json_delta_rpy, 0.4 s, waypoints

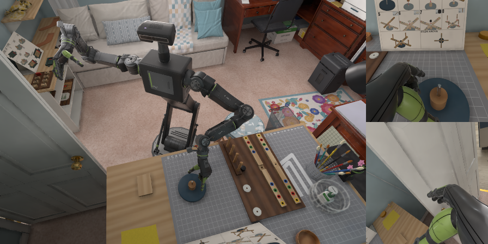R 372 -336 1386, 40 77 -49, 84 -52 -13, 96, tips 15 -12 123, 21 106 124, 4 106 125, -13 107 122, -28 104 102. L 496 383 948, 46 -28 -84, -55 -84 -2, 71, tips 15 12 123, 15 -105 124, 6 -43 74, -10 -40 66, -22 -39 60. Base. Camera 854 493 1970, -54 -26 -80, -39 92 -3

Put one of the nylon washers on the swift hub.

{"right": {"position": {"x": 0.1, "y": -0.2, "z": -0.1}}, "left": {"position": {"x": -7.9, "y": 20.7, "z": 3.8}, "rotation": {"roll": 0.5, "pitch": 1.4, "yaw": 4.5}, "grip": 0.56, "thumb": {"thumb_x": 1.0, "thumb_y": -16.0, "thumb_z": 1.0}, "index": {"index_x": -0.1, "index_y": 11.0, "index_z": 2.0}, "middle": {"middle_x": -0.1, "middle_y": 0.0, "middle_z": 0.0}, "ring": {"ring_x": -0.1, "ring_y": 0.0, "ring_z": 0.1}, "little": {"little_x": 0.3, "little_y": 0.0, "little_z": 0.0}}, "base": {"forward": 0.6, "left": 0.1, "turn_left": 0.0}}
